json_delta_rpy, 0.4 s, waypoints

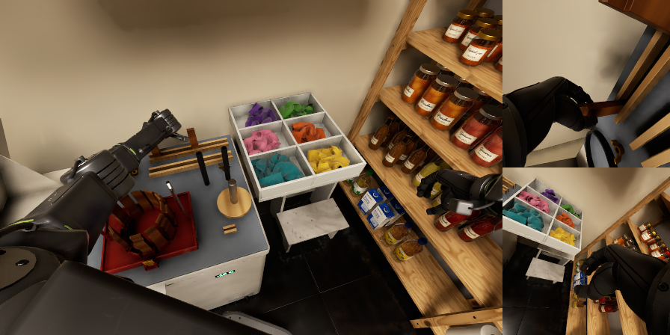R 454 -260 302, -1 1 -100, 99 17 -1, 26, tips 13 20 105, 19 59 105, 5 59 105, -8 34 56, -18 32 50. L 579 550 104, -32 48 -82, -83 -56 0, 18, tips 13 -23 105, 20 -53 106, 5 -55 105, -8 -34 56, -18 -33 50. Base. Head 17 52. Camera 126 22 719, 58 18 -79, 29 -96 0

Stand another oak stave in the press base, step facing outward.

{"right": {"position": {"x": 0.1, "y": 0.0, "z": 0.0}, "thumb": {"thumb_x": 0.1, "thumb_y": -0.2, "thumb_z": 0.0}, "index": {"index_x": 0.0, "index_y": 0.1, "index_z": 0.0}, "middle": {"middle_x": 0.0, "middle_y": -0.7, "middle_z": 0.0}, "ring": {"ring_x": 0.0, "ring_y": 0.0, "ring_z": 0.1}, "little": {"little_x": 0.2, "little_y": 0.0, "little_z": 0.1}}, "left": {"position": {"x": -0.3, "y": -0.3, "z": -0.8}, "grip": 0.00, "thumb": {"thumb_x": -1.0, "thumb_y": -2.0, "thumb_z": 0.1}, "index": {"index_x": 0.2, "index_y": 5.4, "index_z": -0.6}, "middle": {"middle_x": 0.0, "middle_y": 9.7, "middle_z": 0.1}, "ring": {"ring_x": -0.1, "ring_y": 0.5, "ring_z": -0.7}, "little": {"little_x": 0.4, "little_y": 0.1, "little_z": -0.5}}, "head": {"pan": -0.1, "tilt": 0.0}}
